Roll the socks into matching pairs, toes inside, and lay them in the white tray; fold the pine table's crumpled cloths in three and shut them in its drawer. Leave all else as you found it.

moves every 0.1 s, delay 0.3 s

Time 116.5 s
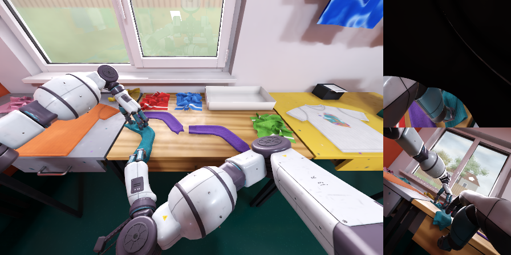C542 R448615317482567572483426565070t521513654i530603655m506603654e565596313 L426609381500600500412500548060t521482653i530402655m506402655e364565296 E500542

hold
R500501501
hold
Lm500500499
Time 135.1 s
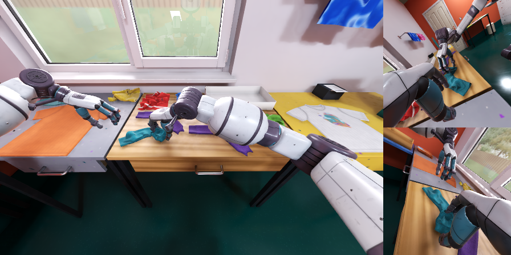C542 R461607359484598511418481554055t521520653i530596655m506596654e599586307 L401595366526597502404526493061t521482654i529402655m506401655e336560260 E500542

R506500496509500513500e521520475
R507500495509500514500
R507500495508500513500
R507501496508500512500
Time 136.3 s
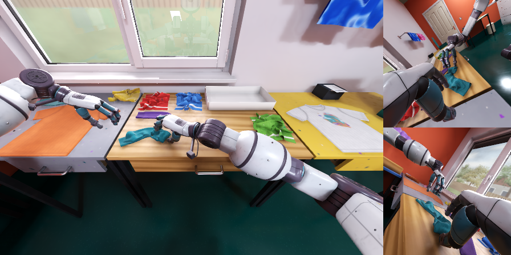C542 R465605357450580534434440544055t521521653i530596655m506596654e613605285 L401595366526597502404526493061t521482654i529402655m506401655e336560260 E500542

Rt500501500i500497500m500498500 L501501499500498500500t500498500i500502500m500502500
R501502501501499501500t500504500i500494500m500495500 L507505495501492498500t500495500i500505500m500505500
R503502502501497502500 L512509491501486495500i500505500m500505500
R504501502501496502500t500504500i500494500m500495500 L515510489501484494500t500495500i500505500m500505500
R504501502501497501500t500503500i500494500m500495500 L515510489502484494500t500496500i500506500m500505500
R504501503501497501500t500503500i500494500m500495500 L514509490502485495500t500496500i500506500m500505500
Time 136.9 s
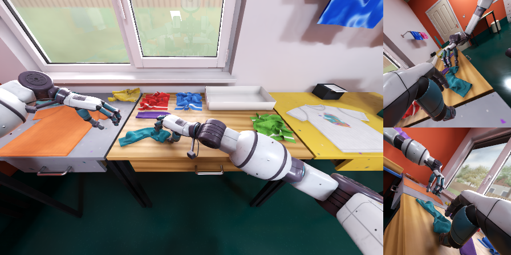C542 R465606357448579533434439543047t522524653i530591655m506592654e615603285 L404597364528596505406529483053t521479654i529406655m506405655e333559254 E500542

R503501502t500504500i500494500m500495500 L511508491502488495500t500496500i500506500m500505500
R502501501501498501500t500504500i500494500m500495500 L509507493502491496500t500495500i500506500m500505500
Rt500504500i500494500m500495500 L507506494502494498500t500495500i500506500m500505500
R500501501t499504500i500494500m500495500 L506505495501496498500t500495500i500506500m500505500
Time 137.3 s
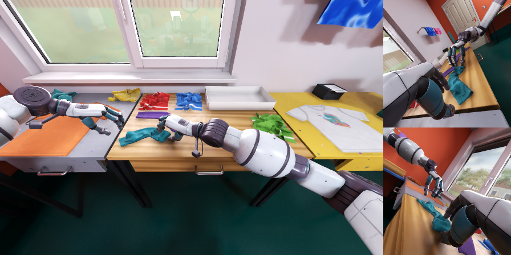C542 R466606358446578532433437539038t522527653i530585655m506587654e617600285 L409600361532594512412534466043t521475654i529412655m506411655e330557245 E500542

R500502500t499504500i500494500m500495500 L506505495501496498500t500494500i500506500m500505500
R500503500t500504500i500494500m500495500 L505505496501496499500t500494500i500506500m500505500
R500502500500499501500t500505500i500494500m500495500 L505503496501497499500t500494500i501506500m500505500
R500502500t500505500i500493500m500495500 L505504496500498499500t500494500i501506500m500505500
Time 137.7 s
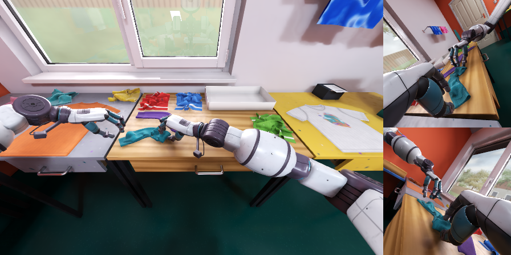C542 R467606358445577532433436538025t521533653i530576655m506580654e618599285 L412603358535592517417539459029t522468654i529420655m506418655e328555238 E500542

Rt500505500i500493499m500495500 L504504496500498499500t500494500i500506500m500505500
R500503500t500505500i500493499m500495500 L504503497501497499500t500494500i500506500m500505500
R500503500t500505500i500494500m500495500 L503503497501497499500t500494500i500507500m500505500
Rt500505500i500495500m500495500 L503503497t499494500i500506500m500505500
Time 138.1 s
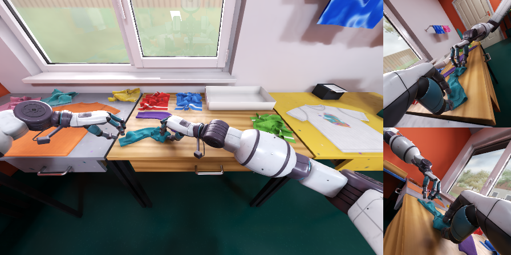C542 R466607358444577531433436537012t521538653i530568655m506574654e618599285 L414604357535592519420540456015t522461654i530428655m506424655e327553236 E500542

R500502500t500505500i500495499m500495500 L503503497500498499500t499494499m500505499
R500502500t500505500m500495500 L503503498t500494499m500505499
R500503500t500506500m500495500 L503503498501499500500t500495499i500501499m500505500
Rt500507500m500495500 L503503498501499500500t500499500i500501499m500499500
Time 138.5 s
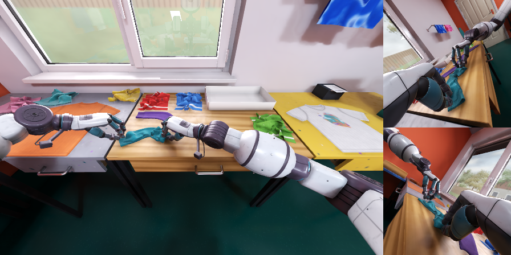C542 R467608358444577531433436537002t522543653i530563655m506568655e618599285 L415605356535591521421541454002t521454654i530434655m506429655e326553234 E500542

R500502500t500503499i500498499m500498499 L502503498t500497499i500504499m500499500
R500502500501499501500t500507498i500494498m500498499 L501503499500499499500i500504499m500499500
R500502500t501512496i500491497m500497498 L501503499t501493498i499506498m500502500
R500502500500500500500t502515495i499489496m500496498 L501503499t501497499i500503499m500501500
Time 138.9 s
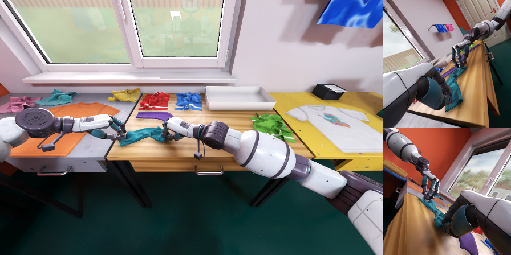C542 R467609358444577531433436537000t521547654i530564655m506562655e618599285 L417607355535591522423542452000t521451653i530435655m506433654e326552233 E500542

L501503499i500502499
L500503500
L500503500
L500503500
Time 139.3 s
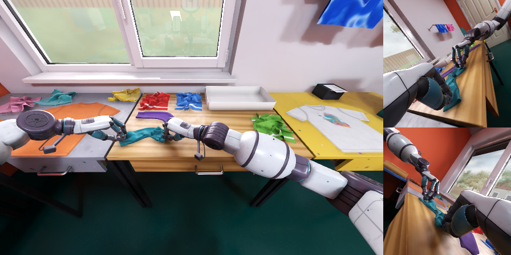C542 R467609358443576531433435537000t521549653i530561654m505563654e619599285 L417608355536591523423542452000t521450653i530436655m506433654e326552233 E500542

L501503500i499505499
L501503500t501494498i499508498m500501499
L500503500t501489497i499510497m500502499
Lm500502499
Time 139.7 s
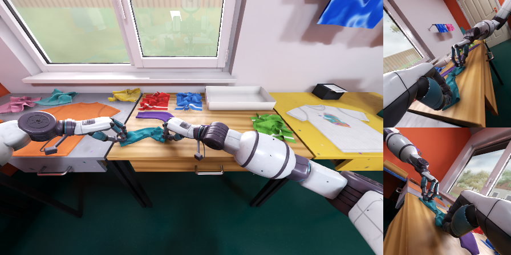C542 R467609358443576532433435537000t521549653i530561654m505563654e619599285 L417609354536591522423542452000t521450653i530435655m506433654e326553233 E500542

Lt502490497i500510496
Lm500502500
Lt502490497
hold
R500499501 Lm500501499
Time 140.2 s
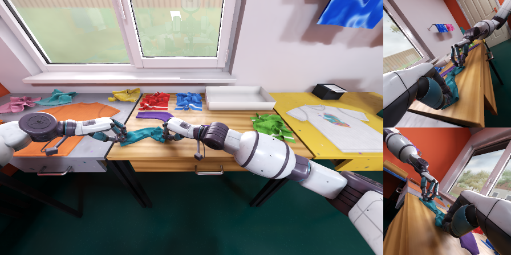C542 R467609358443576532433435537000t521549653i530561654m505562654e619600285 L417610354536591522423542452000t520448653i530436655m506435653e326553233 E500542

R501497500498499497500 Li498511496
R503494500496499494500
R503492500496498492500
R503493499496498492500
R503492500496498492500
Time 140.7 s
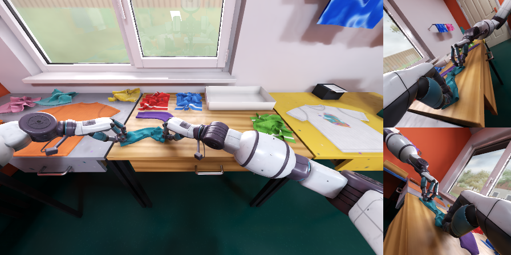C542 R467609358445578530431438537000t521549653i530561654m505562654e619596287 L417610354536591522423542452000t520448653i530436655m506436653e326553233 E500542

R503493499496499492500e501475514
hold
L500502500
hold
